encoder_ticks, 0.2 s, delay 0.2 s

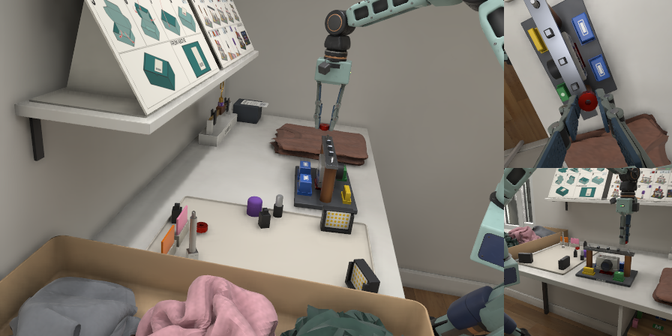R joints 29 37 22 80 -14 66 -116, 575 -145 190, -1 1 -100, 94 35 0, 28. Torso joints 337. Base. Camera 81 995 530, 50 -78 -38, -82 -57 9
2381,2465,2296,2959,1894,2802,723,28,337,0,0,2048

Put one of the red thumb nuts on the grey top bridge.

2423,2482,2309,2951,1878,2793,603,18,337,0,0,2048
